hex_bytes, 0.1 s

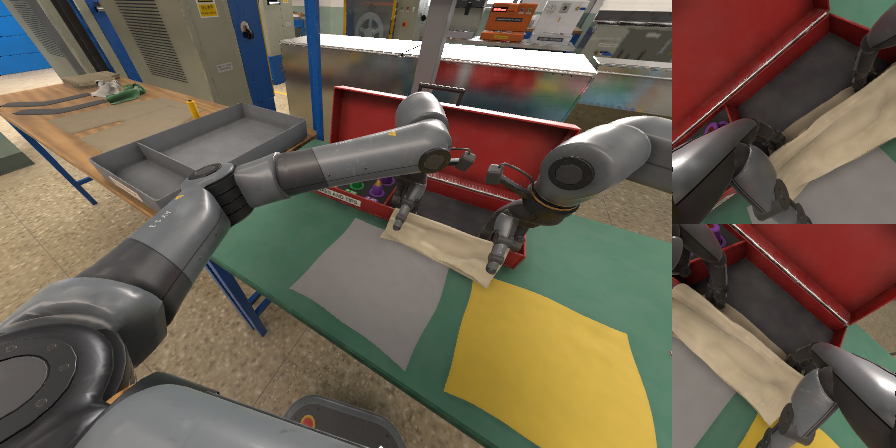R 308 367 272, -22 91 -36, 46 42 78, 96, tips 17 -13 122, 29 107 123, 6 108 125, -13 40 67. L 157 366 375, -21 90 -38, -45 -43 -78, 96, tips 17 12 122, 29 -106 123, 6 -107 124, -13 -40 66. Base. Head 14 46. Camera 418, 0 72 70, 100 0 0

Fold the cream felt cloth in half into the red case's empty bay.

8008008008008008000008008008008008008008008008008008008008007F980D800800800000800800800800800800800800800800800800800800800800800
